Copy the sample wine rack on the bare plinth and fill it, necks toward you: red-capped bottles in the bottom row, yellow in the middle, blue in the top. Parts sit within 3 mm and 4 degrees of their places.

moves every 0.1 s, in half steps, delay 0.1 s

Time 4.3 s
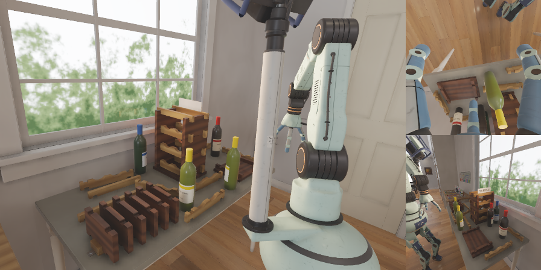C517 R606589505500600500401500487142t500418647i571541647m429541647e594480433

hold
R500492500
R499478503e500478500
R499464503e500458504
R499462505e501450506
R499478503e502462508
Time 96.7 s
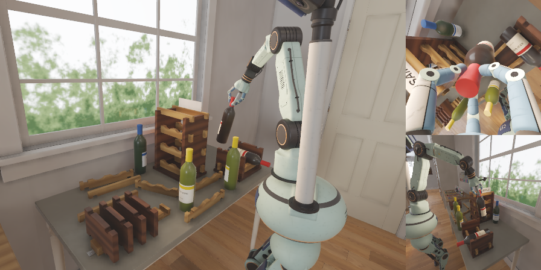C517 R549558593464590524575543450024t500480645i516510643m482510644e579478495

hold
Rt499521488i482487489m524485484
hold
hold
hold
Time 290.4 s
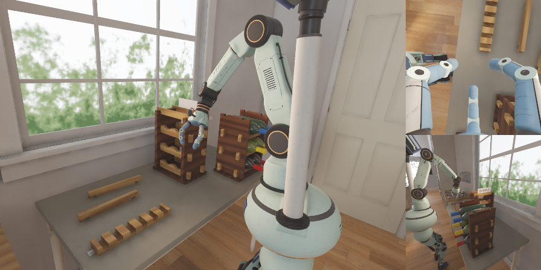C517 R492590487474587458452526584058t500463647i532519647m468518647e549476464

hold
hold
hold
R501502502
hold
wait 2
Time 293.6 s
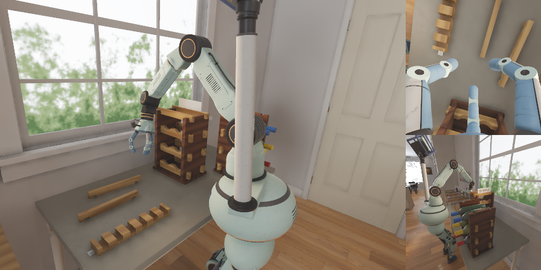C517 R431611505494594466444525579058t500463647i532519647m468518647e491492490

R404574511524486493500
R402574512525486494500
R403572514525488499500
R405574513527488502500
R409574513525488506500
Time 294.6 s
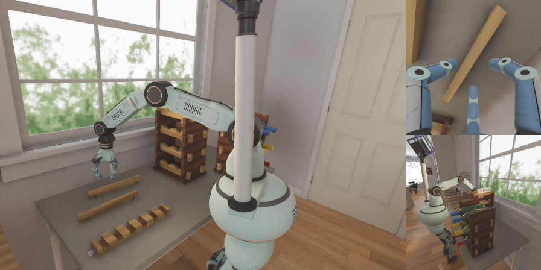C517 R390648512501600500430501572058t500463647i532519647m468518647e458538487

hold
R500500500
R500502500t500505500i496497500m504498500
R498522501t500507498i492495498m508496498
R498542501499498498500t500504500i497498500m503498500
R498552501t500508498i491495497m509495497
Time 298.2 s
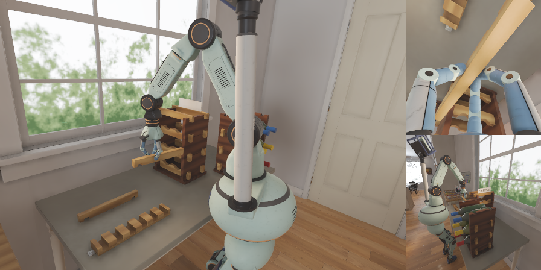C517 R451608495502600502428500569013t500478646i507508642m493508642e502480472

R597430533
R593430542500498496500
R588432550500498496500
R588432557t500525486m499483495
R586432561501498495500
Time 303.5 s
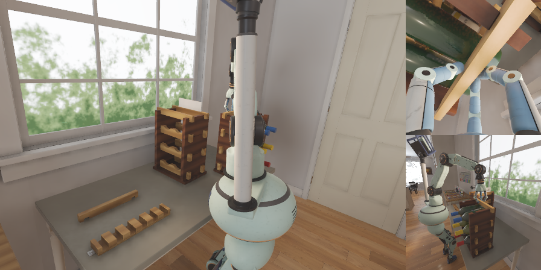C517 R552574599505600505424501566020t500474646i510509642m490509642e540488512

R500500500t500501500
R499496498t500498500i509505502m491505502
R496472493t500496500i512505503m488506503
R491448482t500496501i513505504m488505504
R476440452t500497501i509503503m491503503
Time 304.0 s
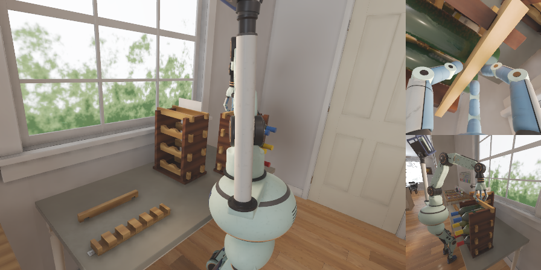C517 R551570598505600505424501566036t500471646i519513644m480514644e540488511

R460446419498500501500i506502502
R452458401m497501500
R448474394t500499500
R445490393497500502500
R441502395m499500500
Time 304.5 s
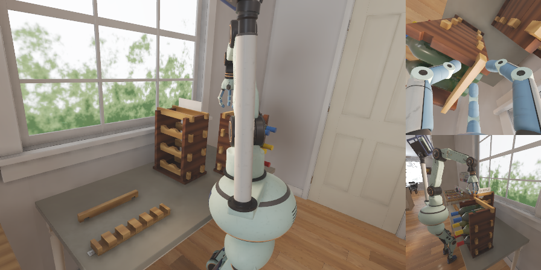C517 R539559574505600505424500566047t500468646i527516647m473516646e535476489

R441514398
R438524397
R436536401
R435544408498500504500
R435552411
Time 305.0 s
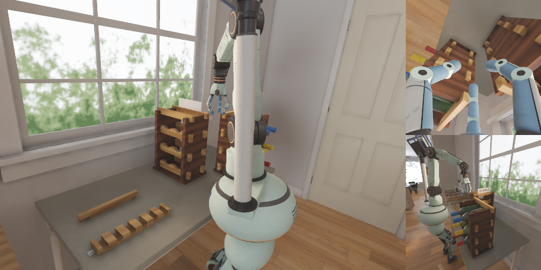C517 R522565546504600505424500566047t500468646i527516647m473516646e533470466

R434558414
R431562420497500502500
R429562424
R424562429
R421562431
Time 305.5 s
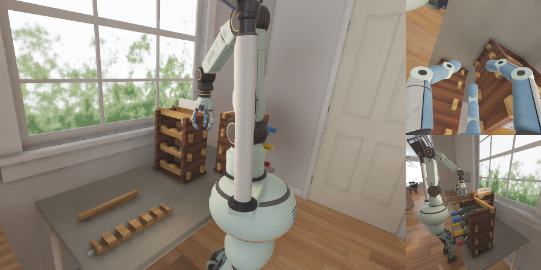C517 R503581524503600504425500566047t500468646i527516647m473516646e534469458

R417562436498500504500
R412560439
R409560443
R407560446498500504500
R402560449
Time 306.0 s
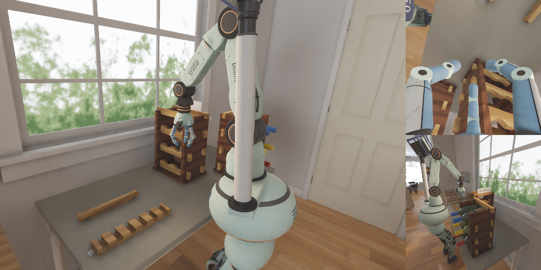C517 R480598507503600503425500566047t500468646i527516647m473516646e525471467

R401558452
R399556456498500504500
R398556459
R400558458
R398556459498500504500
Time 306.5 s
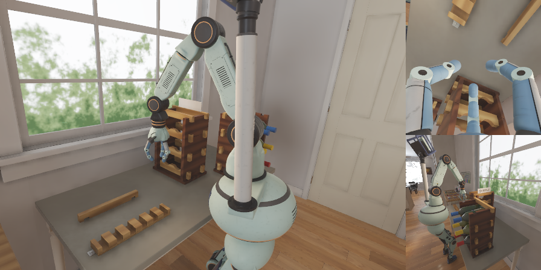C517 R453613495502600502425500566047t500468646i527516647m473516646e502480473

R397556457
R397558457
R398558459
R396558460498500504500
R396558460
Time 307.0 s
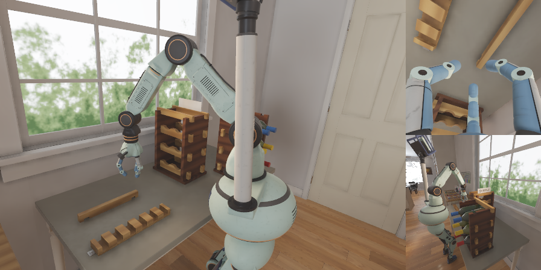C517 R425628483501600501425500566047t500468646i527516647m473516646e479496472

R401556459
R404558460
R413560464
R441558475
R467550487
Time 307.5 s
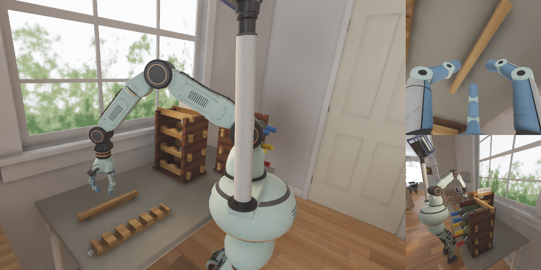C517 R400644472501600500425501566047t500468646i527516647m473516646e461517467

R486528497
R497510499499500503500
hold
hold
R500522500
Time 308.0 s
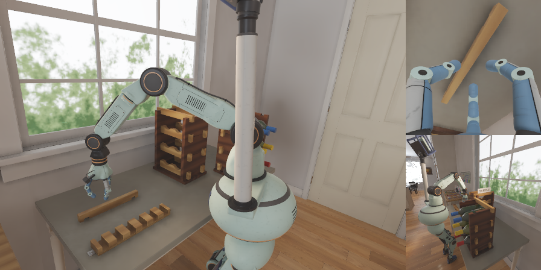C517 R397649472500600500425500566047t500468646i527516647m473516646e458524467

R498542501
R497550499
R499548498t500505500i495497500m503498500
R500542500
R500534500t500505500m503498500
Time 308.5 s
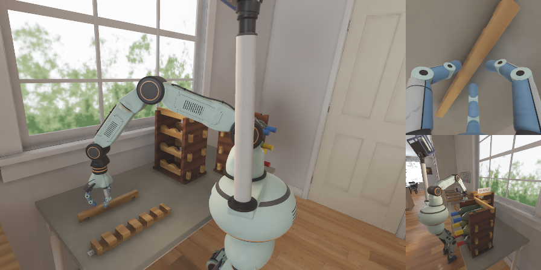C517 R397660471500600500425500566043t500471646i525515647m474515646e455532467

R500520500i497498499m502499500
R500506500t500507498i491494496m509495497
Rt500502500i497498499m502499500
Rt500499500i498499501m502499501
Rt500497501i499499502m501500502
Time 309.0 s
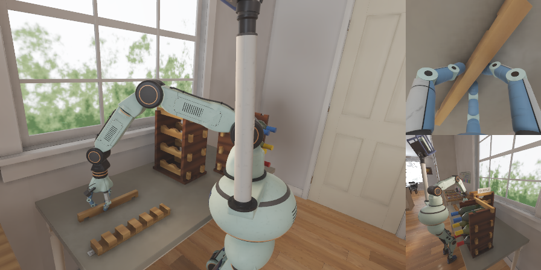C517 R397664471500600500425500566031t500475646i518511646m479512646e454535467

Rm503499501
Ri496498500m504498500
Ri495497500m505497500
Ri495497500m504497500
Ri495497500m504497500
Ri495497500m505497500
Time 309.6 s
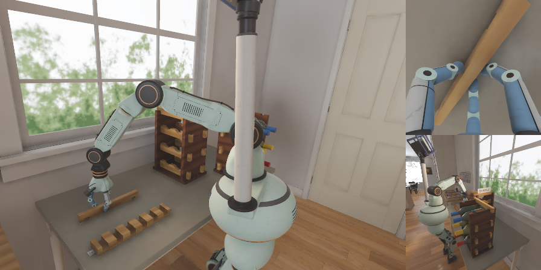C517 R397664471500600500425500566025t500474647i514509647m485509647e454535467

Ri500499500m505497500
Ri501500499m505497500
Rm506496499
Rm506496499
Rm506496499
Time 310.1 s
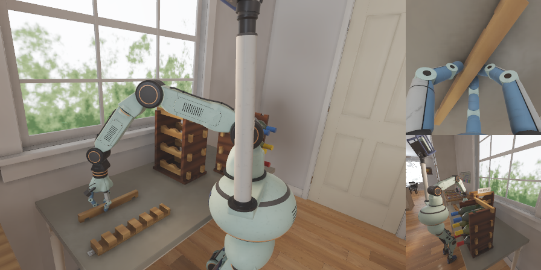C517 R397664471500600500425500566020t500473647i512508647m490507648e454535467

Rt500506498i495497497m506495496
Rt500515494i484490490m516489488
Rt500523489i476486482m524484478
Rt500525488i477486483m524483478
Ri478487483m523484479
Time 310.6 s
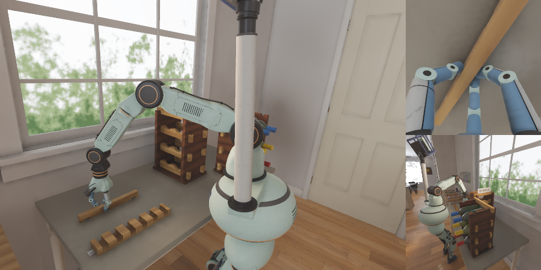C517 R397664471500600500425500566011t500474646i507505643m496505645e454535467

hold
Rm524484479
hold
R501494502
R507472503
R519446505
R548426513
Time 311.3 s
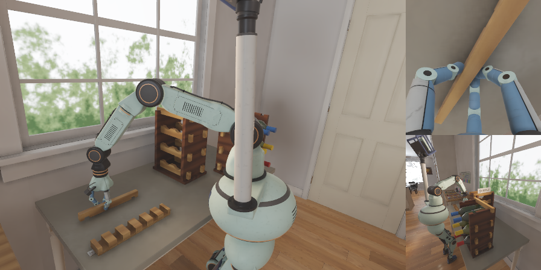C517 R398661472500600500425500566011t500475646i507505643m496505645e454533467

R575418520
R593418526t500523489
R598424527
R599428529501502497500
R600428531
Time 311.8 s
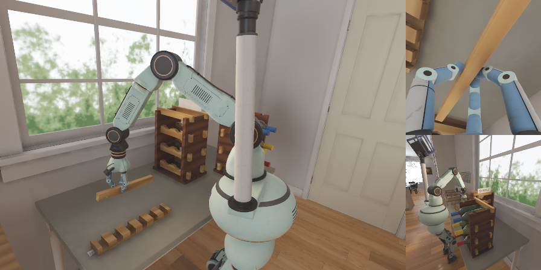C517 R418640477499600500425499566011t500475646i507505643m496505645e469507470

R601428535
R600428538501502497500
R596428540
R596426543501502495500
R594426544501504495500
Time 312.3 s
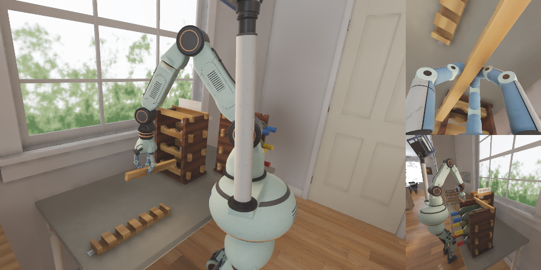C517 R445621487499600500426499567011t500475646i507505643m496505645e492486473

R592426545500504496500
R593428546500504496500
R593426549501502495500
R589426551501502495500
R586426553501502495500
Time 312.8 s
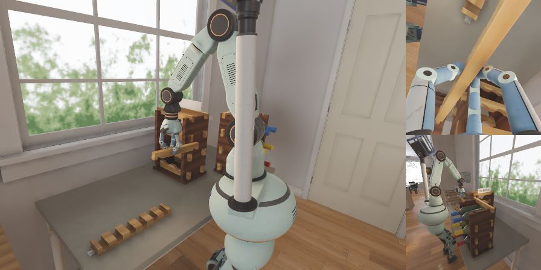C517 R471601500501600500428500569011t500475646i507505643m496505645e519473469

R585426556500502493500
R584426559
R582426563
R581428565501500495500
R583432572500498493500
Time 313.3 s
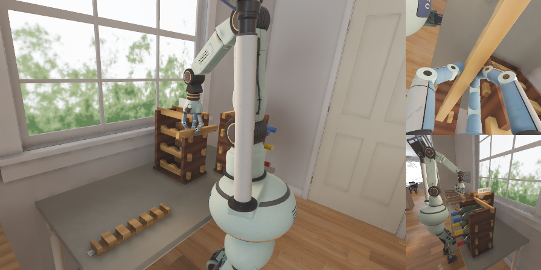C517 R495580515503600500429502570011t500475646i507505643m496505645e536469457

R585436575
R586440577501496495500
R586446577
R590456579501496495500
R592466582501496495500
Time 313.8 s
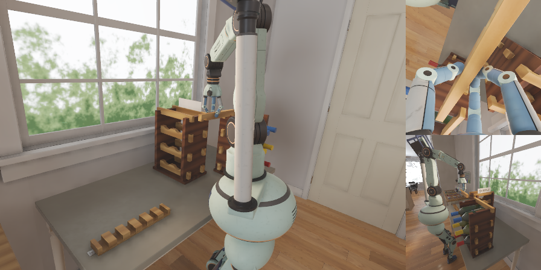C517 R518563534506600500427504568011t500475646i507505643m496505645e535469456

R596476585502496496500
R597484584
R599490583502498496500
R601496582
R603504578
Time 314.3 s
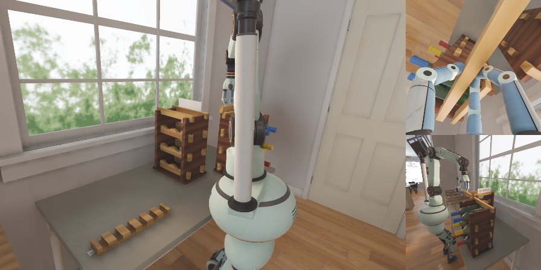C517 R544557557507600501425505566011t500475646i507505643m496505645e535471473

R604510575503502498500
R598518569503504498500
R588526561502504496500
R561528543
R530526522503502498500
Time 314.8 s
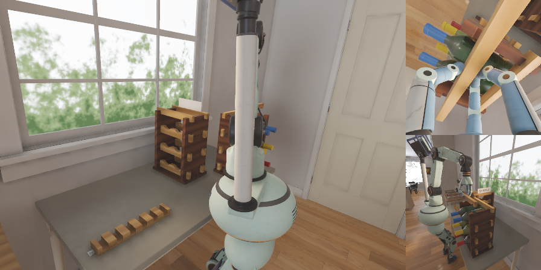C517 R570561576508600501427505568011t500475646i507505643m496505645e544477494

R511516507
hold
hold
hold
R500502500
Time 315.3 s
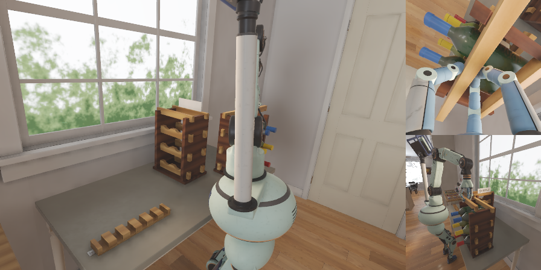C517 R575565579508600503427504568011t500475646i507505643m496505645e545479497

R500506500
R501510502501502502500
R501510502502502503500
R500510500500500504500
R500510500
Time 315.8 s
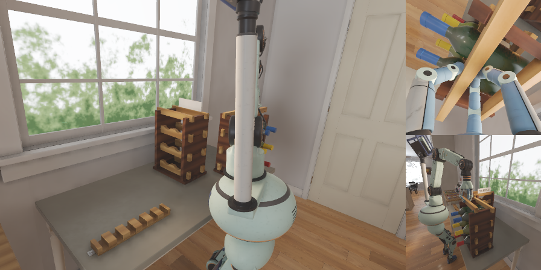C517 R575567579507600503428503569011t500475646i507505643m496505645e546479497

R501510502501502502500
R500510500
R500510500500500500500
R500510500
R500510500
